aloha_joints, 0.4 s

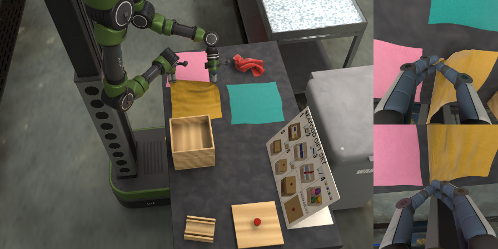R joints -52 -18 101 30 -54 130, 237 48 113, 0 0 -100, 0 -100 0, 0, tips 0 -9 145, 12 0 146, -12 1 147. L joints -15 2 74 41 -70 93, 446 49 72, 0 0 -100, 0 -100 0, 0, tips 0 5 146, 12 -3 146, -12 -6 147. Torso joints 842. Base. Camera 300 -1272 1566, -1 58 -81, 99 -8 -7
[-0.268, 0.043, 1.294, 0.724, -1.217, 1.626, 0.00, 0.000, 0.005, 0.146, 0.012, -0.003, 0.146, -0.012, -0.006, 0.147, -0.903, -0.320, 1.767, 0.519, -0.937, 2.268, 0.00, 0.000, -0.009, 0.145, 0.012, 0.000, 0.146, -0.012, 0.001, 0.147, 0.842, 0.000, 0.000, 0.000]

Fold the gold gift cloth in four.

[-0.229, 0.034, 1.299, 0.723, -1.229, 1.594, 0.00, 0.000, -0.010, 0.138, 0.012, 0.007, 0.142, -0.012, 0.007, 0.142, -0.939, -0.288, 1.737, 0.509, -0.922, 2.300, 0.00, 0.000, 0.013, 0.134, 0.012, -0.016, 0.138, -0.012, -0.016, 0.138, 0.842, 0.000, 0.000, 0.000]
